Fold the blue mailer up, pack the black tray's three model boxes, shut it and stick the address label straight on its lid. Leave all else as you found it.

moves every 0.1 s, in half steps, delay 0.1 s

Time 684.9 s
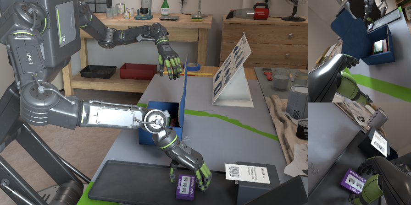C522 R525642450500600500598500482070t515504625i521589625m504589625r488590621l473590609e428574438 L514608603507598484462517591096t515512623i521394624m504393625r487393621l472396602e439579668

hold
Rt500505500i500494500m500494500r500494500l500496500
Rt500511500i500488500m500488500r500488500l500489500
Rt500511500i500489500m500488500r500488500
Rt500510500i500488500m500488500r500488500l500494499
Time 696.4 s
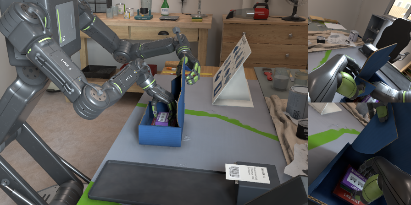C522 R510632547501600500599499487043t515516624i521574625m504574625r487574621l473570609e451590481 L529596560457554428415501552023t512472622i520436624m504431624r487434622l472431609e461590636

L500498492489480505500t504483495i500507498m500504499r500501500l500501500
L498498492489478505500t504482494i500509497m500504499
L498496492490478502500t503482494i500512497m500506499r500504500l500504500
L499496494490478502500i500513496m500506499r500504500l500504500
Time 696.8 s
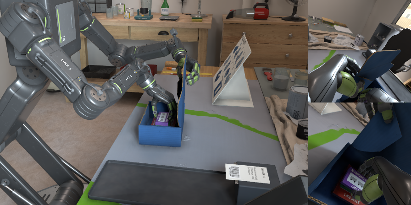C522 R510633547501600500599499487043t515516624i521574625m504574625r487574621l473570609e451590481 L529597559468546417407501536007t514460620i521440623m504436623r487435621l472433609e454595637

L501496494488478503500t502487495i500513496m500506499r500505500l500505500
L500498492488478503500t503485494i499514495m500505499r500504500l500504500
L500496492490482502500t503483493i499515495m500504499r500503500
L499496494t503482493i499516494m500505499r500503500l500503500
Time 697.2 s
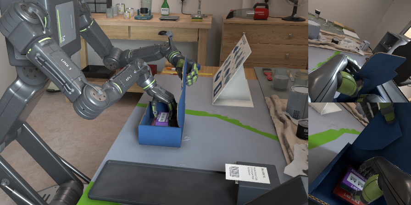C522 R510632547501600500599499487043t515516624i521574625m504574625r487574621l473570609e451590481 L530596558480540410403501523002t514459620i521442624m504441623r487441622l472439609e449598637

Lt503484494i500516494r500503500
Lt503487496i500512496r501504498l500502500
Lt504481492i500518493m501507498r501506498
Lt504478489i499519492m501507497
Lt504475488i499520491m500509496r500504498l501502500
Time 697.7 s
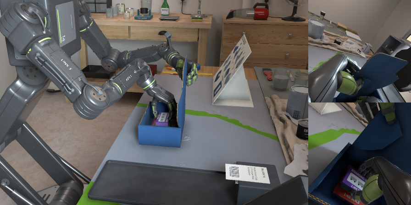C522 R510633547501600500599499487043t515516624i521574625m504574625r487574621l473570609e451590481 L530596558483537409402501519001t513459621i521443625m504442624r488443622l472442609e448599637

Li500520491r500505498
Li502521491l500502500
Lr501504498
hold
